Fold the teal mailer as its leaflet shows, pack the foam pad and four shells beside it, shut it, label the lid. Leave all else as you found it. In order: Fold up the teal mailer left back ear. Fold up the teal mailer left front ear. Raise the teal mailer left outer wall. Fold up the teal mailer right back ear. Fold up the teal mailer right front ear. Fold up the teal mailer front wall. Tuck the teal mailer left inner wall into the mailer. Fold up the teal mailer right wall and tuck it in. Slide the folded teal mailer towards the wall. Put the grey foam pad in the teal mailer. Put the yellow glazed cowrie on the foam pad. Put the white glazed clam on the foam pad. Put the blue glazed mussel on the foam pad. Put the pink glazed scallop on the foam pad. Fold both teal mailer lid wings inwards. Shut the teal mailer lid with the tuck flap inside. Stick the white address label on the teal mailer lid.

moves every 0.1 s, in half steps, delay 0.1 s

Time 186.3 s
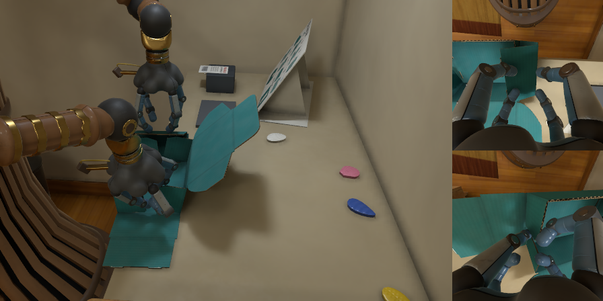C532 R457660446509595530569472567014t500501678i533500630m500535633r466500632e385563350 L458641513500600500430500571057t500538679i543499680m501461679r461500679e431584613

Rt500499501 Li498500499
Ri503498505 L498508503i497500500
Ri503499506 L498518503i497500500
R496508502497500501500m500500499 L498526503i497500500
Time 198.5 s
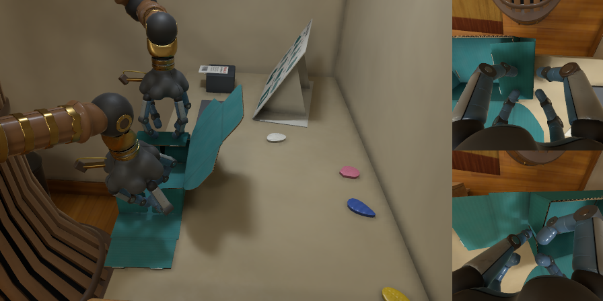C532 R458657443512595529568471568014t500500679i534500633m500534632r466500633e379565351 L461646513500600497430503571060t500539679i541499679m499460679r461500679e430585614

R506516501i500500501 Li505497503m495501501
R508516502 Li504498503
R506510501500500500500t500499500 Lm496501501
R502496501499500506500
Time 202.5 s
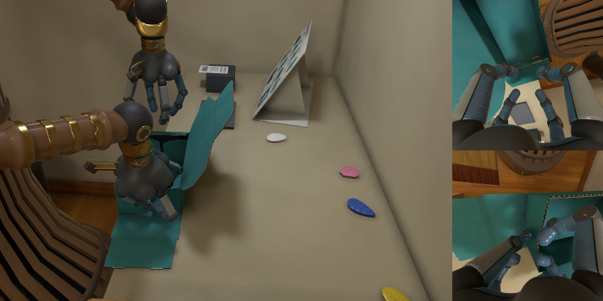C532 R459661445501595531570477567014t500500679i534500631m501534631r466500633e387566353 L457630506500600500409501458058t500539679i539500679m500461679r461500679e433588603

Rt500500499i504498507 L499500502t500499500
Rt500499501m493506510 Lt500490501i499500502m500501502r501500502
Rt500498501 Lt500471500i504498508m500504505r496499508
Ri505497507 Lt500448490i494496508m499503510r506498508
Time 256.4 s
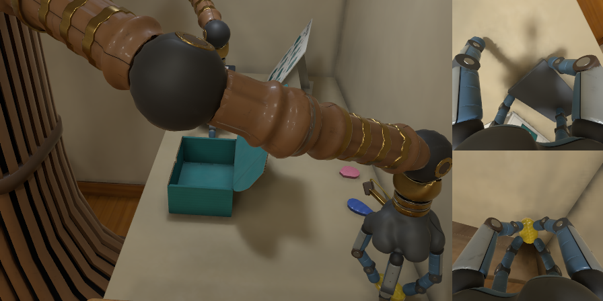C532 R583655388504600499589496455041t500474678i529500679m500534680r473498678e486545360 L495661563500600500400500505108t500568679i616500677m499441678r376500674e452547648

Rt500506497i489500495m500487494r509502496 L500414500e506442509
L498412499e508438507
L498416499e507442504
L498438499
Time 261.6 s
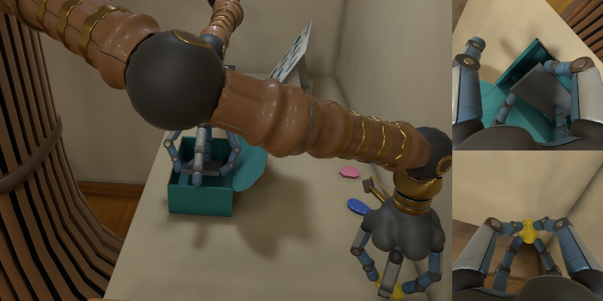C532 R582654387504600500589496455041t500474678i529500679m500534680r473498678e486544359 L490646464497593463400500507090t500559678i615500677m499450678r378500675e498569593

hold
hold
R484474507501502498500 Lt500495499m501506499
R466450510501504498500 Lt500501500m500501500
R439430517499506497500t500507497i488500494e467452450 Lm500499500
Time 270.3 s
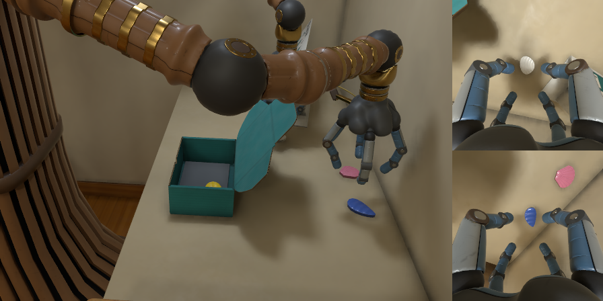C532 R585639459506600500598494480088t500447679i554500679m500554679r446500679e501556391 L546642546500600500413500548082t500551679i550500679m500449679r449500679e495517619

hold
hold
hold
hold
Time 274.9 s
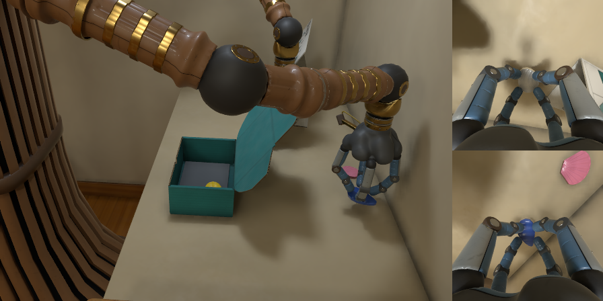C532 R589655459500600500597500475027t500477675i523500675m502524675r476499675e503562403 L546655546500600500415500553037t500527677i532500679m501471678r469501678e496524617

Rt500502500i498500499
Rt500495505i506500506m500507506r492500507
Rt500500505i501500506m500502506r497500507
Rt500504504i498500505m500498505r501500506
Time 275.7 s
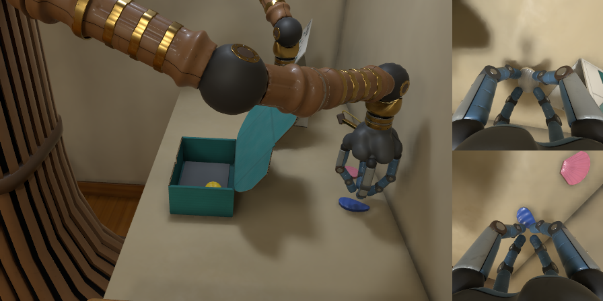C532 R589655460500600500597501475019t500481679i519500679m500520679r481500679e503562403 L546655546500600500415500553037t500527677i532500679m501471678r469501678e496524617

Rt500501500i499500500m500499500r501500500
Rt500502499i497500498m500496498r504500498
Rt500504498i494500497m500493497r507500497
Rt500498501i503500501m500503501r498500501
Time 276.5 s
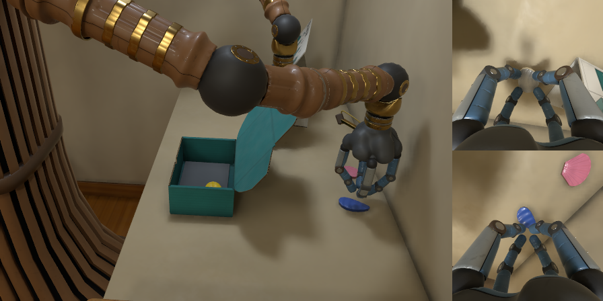C532 R588655460500600501598500480023t500478678i521500678m500521678r480500678e502562402 L544651546500600501417500556037t500527677i532500679m501471678r469501678e496521618

R493494503500472500500t500482500i519500500m500519500r480500500 L407426511505544496500e472420527
R493496503500472500500t500486500i516500500m500516500r484500500 L395428507505552496500e470424522
R493496503501472498500t500491500 L396438498507558497500e477432512
R493496503501472498500 L403448486508562498500e489442498
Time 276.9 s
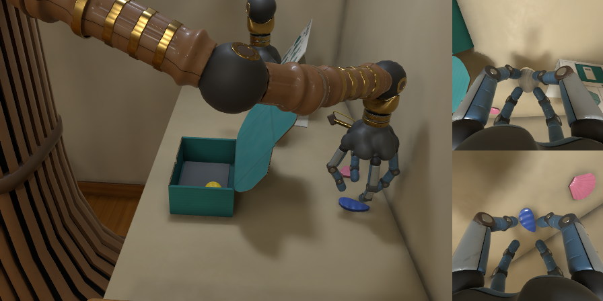C532 R588654461500600500600500502066t500456679i542500678m500542679r457500679e503561402 L525636548505600503439501579037t500527677i532500679m501471678r469501678e489505624

R497496501500478500500 L418458469508564498500e507454476
R498498499 L433470452508566495500e519484472
L448480436508566495500e531516472
L457488416507566497500
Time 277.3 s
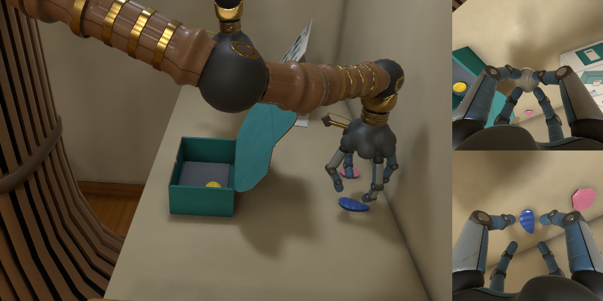C532 R587653461501600500599500517076t500452679i548500679m500548679r453500679e503561402 L508627542511599505484497599037t500527677i532500679m501471678r469501678e488495622

L468496399508564495500
L473502386508562495500
L478506377507558497500e574518374
L479510375505552496500e565520369
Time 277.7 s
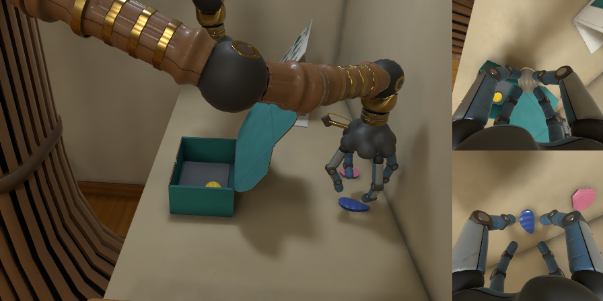C532 R587654461501600500599500517076t500452679i548500679m500548679r453500679e503561402 L501626522516599503532491594037t500527677i532500679m501471678r469501678e502499605

L479520380503548495500e554528372
L479532387503544495500e544538377
L483550412504536489500e535554392
L488570453502522478500e522580417
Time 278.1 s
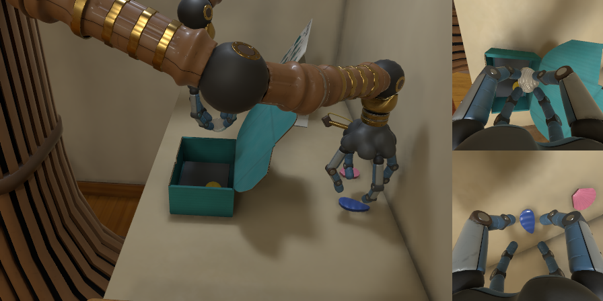C532 R587653461501600500599499517076t500452679i548500679m500548679r453500679e503561402 L497631495520598501564486575037t500527677i532500679m501471678r469501678e515505575

Re504500512 L493580484499508471500e514590443
Re504500512 L496576500496502476500e506584464
L498566503498500485500
L499560506
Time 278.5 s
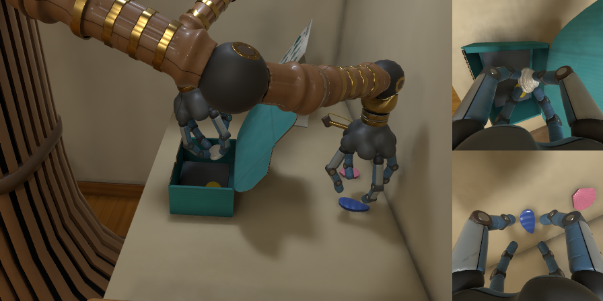C532 R587654461501600500599499517076t500452679i548500679m500548679r453500679e503561402 L496647488536593499569474568037t500527677i532500679m501471678r469501678e518523560

L498552503
L499540502
L496524502
L499508502
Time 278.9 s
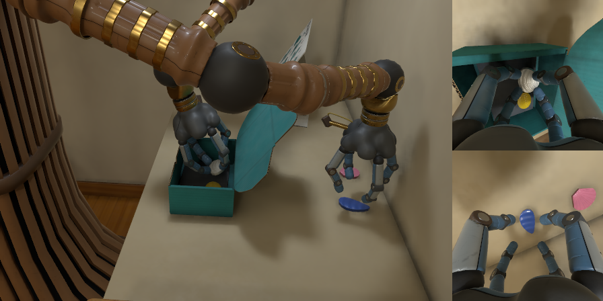C532 R587653461501600500599499517076t500452679i548500679m500548679r453500679e503560402 L496659488539592499568472568037t500527677i532500679m501471678r469501678e518534558

hold
hold
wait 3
R496496502 L496500502
hold
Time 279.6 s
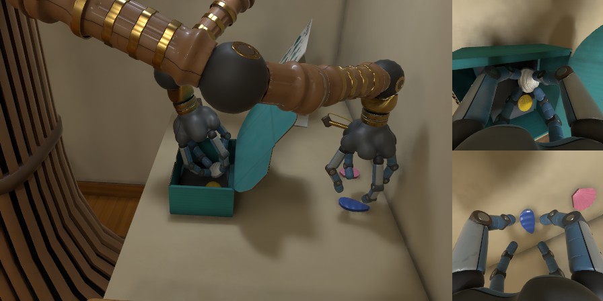C532 R587653461501600500599499517076t500452679i548500679m500548679r453500679e503561402 L496660489539592499568472568037t500527677i532500679m501471678r469501678e518535558

hold
hold
R497524505500474500500 Lt500496497i488500494m499509495r512499494
R497548510500452500500 Lt500503500i496500497m499501498r504499497
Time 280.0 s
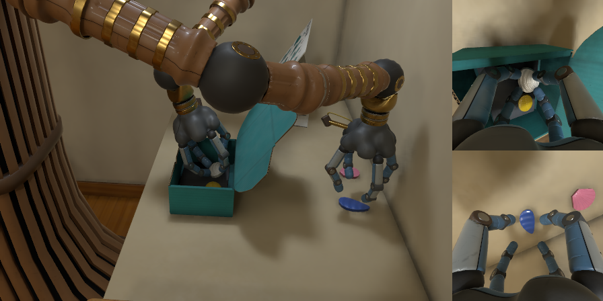C532 R587654461501600500598499519076t500452679i548500679m500548679r453500679e503560402 L496660489539592499568472568037t500527677i532500679m501471678r469501678e518535558

R495554509500464500500 Lt500511502i506500500m499491501r494499500
R497544505500484500500 L499496502t500514503i510499501m499487502r490499501
R496532502 L497480501t500511502i511499502m500487503r489500502
R496522500 L497462501i507500501m500493501r493500501e503468507
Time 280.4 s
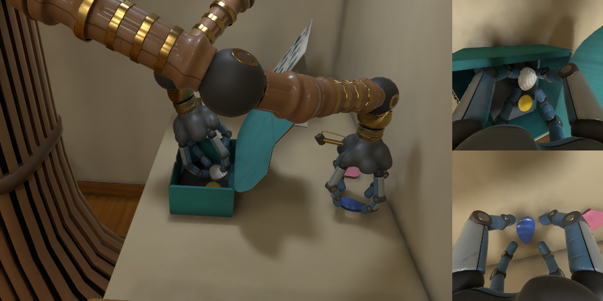C532 R587665463500600500591500541076t500452679i548500679m500548679r453500679e502565407 L496660489539592499568472568057t500539679i538500678m500462678r463500678e518535558

L497440501t500502500e505446508
R497500501 L500430500e504438509
L500452500
hold
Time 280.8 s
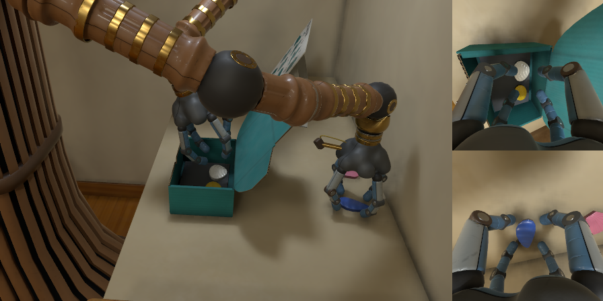C532 R587667463500600500591500541076t500452679i548500679m500548679r453500679e502566408 L496647489539592498568473568065t500542679i543500679m500458679r458500679e518525560

Rr499500500 Li499500500
L497500501
Rt500503499i498501500m500498500r502500500 L497496501
Rt500509500i492501500m500492500r508500500 L497486501500500504500
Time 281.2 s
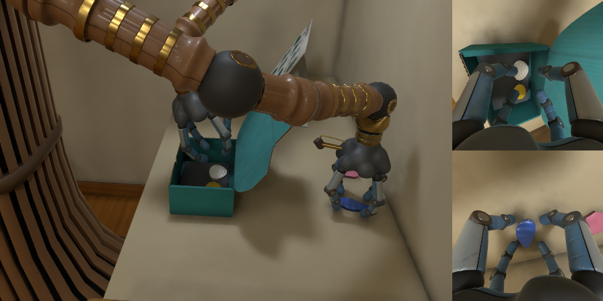C532 R587667463500600500591500541075t500452679i548500679m500547679r453500679e502566409 L496646489539592499568473568065t500542679i542500679m500458679r458500679e518523560

Rt500512500i488500500m500489500r511500500 L499474502500500512500
Rt500511500i488500500m500489500r511500500 L500458504500500516500
Rt500512500i488500500m500488500r512500500 L500448507500498519500
Rt500512500i488500500m500488500r512500500 L499444513501498522500
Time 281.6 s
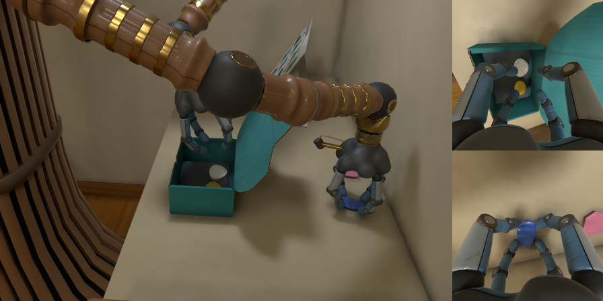C532 R587667463500600500591500541053t500464679i537500679m500537679r462500679e502566408 L496639490530595499570479568065t500542679i542500679m500458679r458500679e518517564

R498498499t500499500i501500500m500488500r499500500 L499446518500498519500e485432545
R498500499t500503498i495499498m500498499r504500498 L502448524500498516500e481436547
Rt500507495i489499494m499493495r510500495 L504450528501496514500e479442550
Rt500509497i489500496m499495496r510501496 L505454534501496514500e476448551
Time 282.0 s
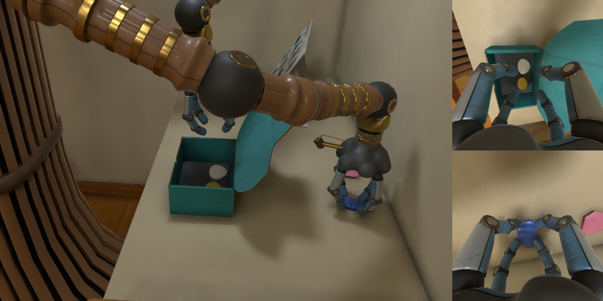C532 R587667463500600500591500541045t500467680i536500680m501531680r465499679e502566408 L496628494518598499571488569065t500542679i542500679m500458679r458500679e515502573

L505460538500496512500e474452554
Ri490499497 L508462540499496509500e472470562
Ri490498496 L512464542500498507500e471500578
L516466543500498507500e470500573
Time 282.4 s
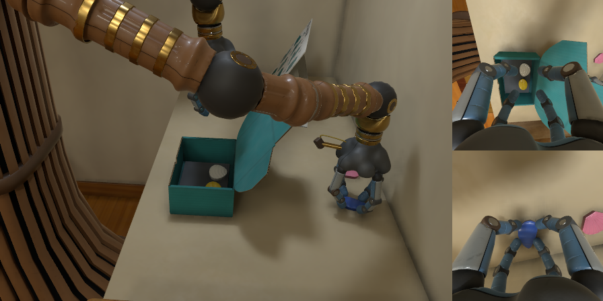C532 R587667463500600500591500541042t500469679i535501679m501531678r467499678e502566408 L498619502510599499570493571065t500542679i542500679m500458679r458500679e509492586

L519470546500496507500
L521472546500496507500
R498498499 L521472546501498505500e467496559
Ri491497497r507501498 L520472545501498505500e466516568
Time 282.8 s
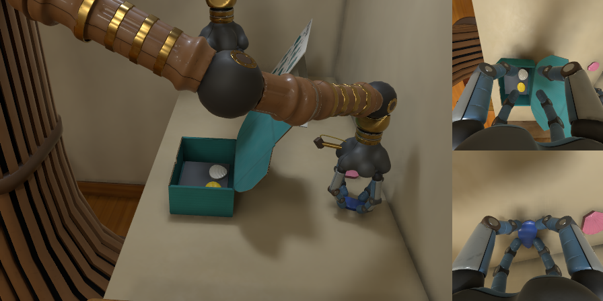C532 R587667463500600500591500541042t500469679i534501679m500531678r467499678e502566408 L502612512505600499568497573065t500542679i542500679m500458679r458500679e502489600

R498496499 L520472545500498507500e466508557
R498494499i493500498m500494498r507501498 L516478535e473496537
R497490498t500503499i492500497m499493497r508501497e505490503 L511484525501498503500e482494522
R497478498t500503498i491501496m499492497r510501496 L503490511
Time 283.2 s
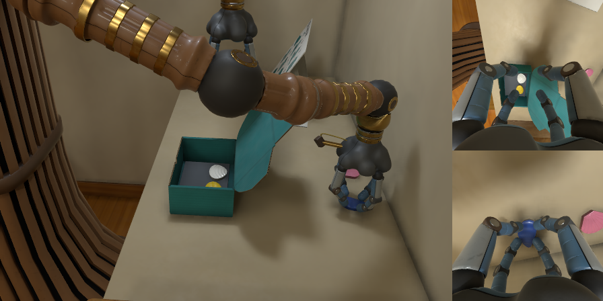C532 R587666463500600500591500541035t500474677i531499678m501529678r468499679e502566408 L506607521501600499568500574065t500542679i542500679m500458679r458500679e494489613

R498466499t500504498i490501496m499492496r511501495
R497452498t500505497i489500495m499491495r512501494
R498444499t500506497i488500495m499490495r513501494 L498500499
R498460499i488500494m498489495r514501494
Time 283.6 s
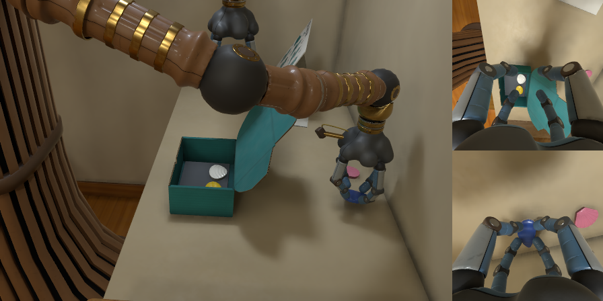C532 R587658463500600500591500541035t500474677i530500678m502528677r468499678e503562405 L506606522500600500567500574065t500542679i542500679m500458679r458500679e493488614

hold
hold
hold
hold
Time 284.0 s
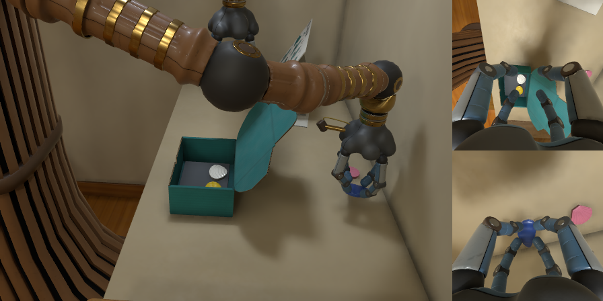C532 R587655463500600500591500541034t500474677i530500678m502528677r468499679e503561403 L506607522500600500567500574065t500542679i542500679m500458679r458500679e493488614

hold
L498498496
R498498496 L498498496
hold
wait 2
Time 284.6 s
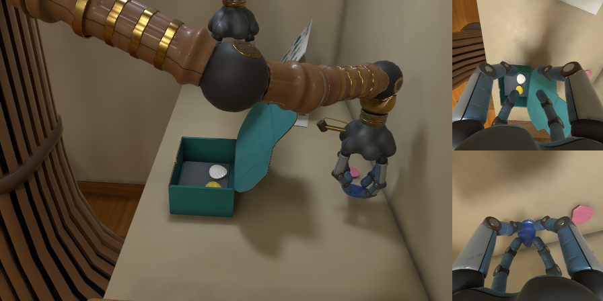C532 R587655463500600500591500541034t500474677i530500678m502528677r468499679e503561403 L506607522500600500567500574065t500542679i542500679m500458679r458500679e493488614

R488486477 Lt500505500i506500500m500495500r495500500
R479476450500502500500e488492451 Lt500507500i508500500m500493500r493500500
R470466419500506500500e478488421
R460460396500508500500e468492406 L501496498
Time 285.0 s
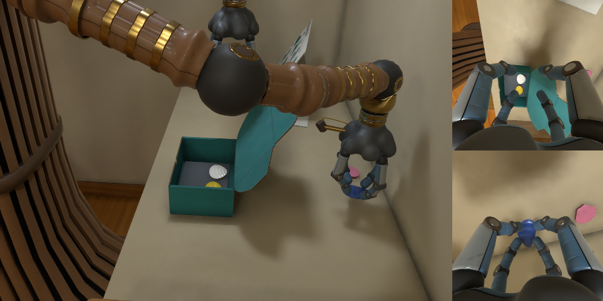C532 R585652458500600500592500540034t500474677i530500678m502528677r468499679e502560397 L507607522500600500567500574072t500546679i546500679m500455679r454500679e493488614

R452464387501508503500e458490400 L525484508
R446472388500510504500 L555474521500498500500
R443476389498510503500 L571482529
R441478392498510503500e441496415 L578496529500498500500e502512504
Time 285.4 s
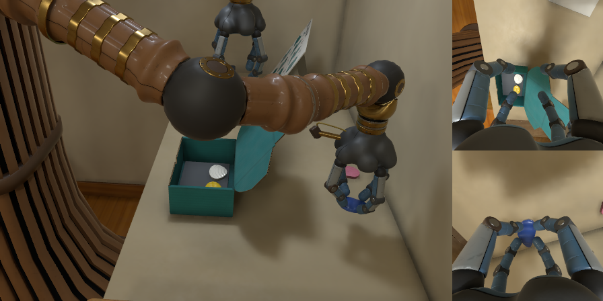C532 R575645435500600500594500534034t500474677i530500678m502528677r468499679e492558373 L513604524500600500567500574079t500549679i550500679m500451679r451500679e491487616

R434478400500512504500e438494421 L581506525e510516495
R422478413500514504500e435496426 L581512521501498498500e515524490
R405480433498514503500e430502430 L580516515e520530486
R389480452497516505500e426504437 L578518510501498498500e526534481
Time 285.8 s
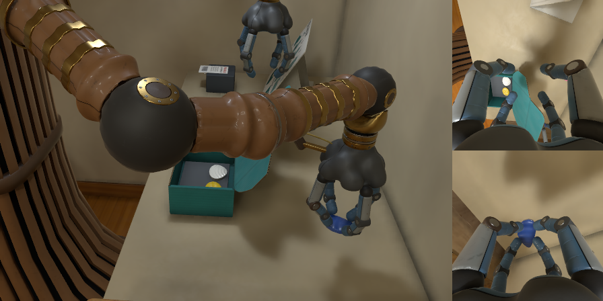C532 R561641413499600499597501525034t500474677i530500678m502528677r468499679e476557354 L531605530499600500566501575079t500549679i550500679m500451679r451500679e491490617

R381480465499516506500e425506443 L578522503501496498500e533536473
R380480474499518506500e423506449 L578528498e534540467
R380484490497520505500e430508460 L577532488e536544459
R381484508497522505500e440512471 L575534480499498497500e540544454
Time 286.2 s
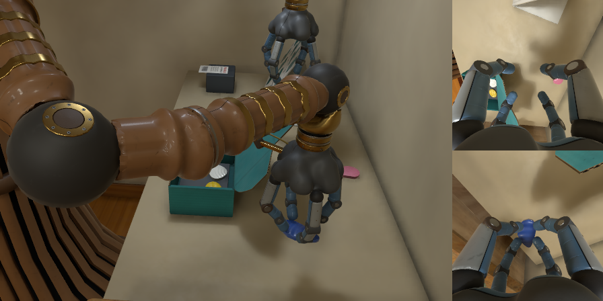C532 R536636404497600498599503513034t500474677i530500678m502528677r468499679e457558339 L549610531499600500564501577079t500549679i550500679m500451679r451500679e497498612

R381484524498522508500e449516481 L570536472e540546445
R381484535498524508500e458520489 L566536465502496497500e541546440
R385486547498528508500e471524499 L563538458e538548434
R397486559498532508500e488532509 L558540454499498497500e537548431
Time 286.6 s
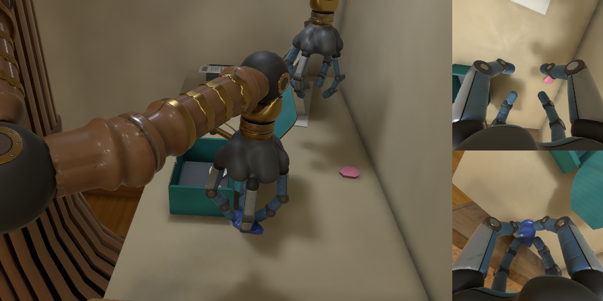C532 R510633408494600497600506496034t500474677i530500678m502528677r468499679e443561333 L565618525499600500563501578079t500549679i550500679m500451679r451500679e505507601

R419488580497538510500e528526524 L555540451
R439492601497544510500e579486531 L553542450
R451494615495548509500e604478544 L552544449500498496500
R461496619495548509500e607492560 L550544448
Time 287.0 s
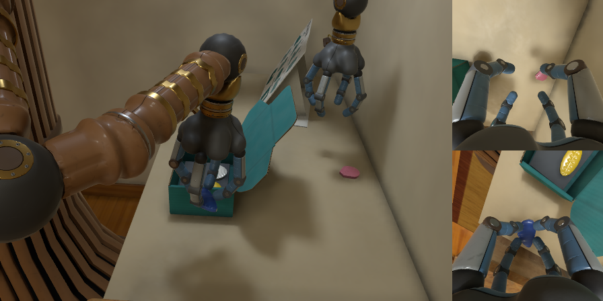C532 R491631425489599497594510468034t500474677i530500678m502528677r468499679e448564337 L578627514499600500562501578079t500549679i550500679m500451679r451500679e513517586

R474502620497542510500e603506574 L545544448499498497500
R487508618498538508500e589526584 L538546448
R497516617500532507500e572544590 L529542459
R501526610501528510500e556552590 L518534474502498497500
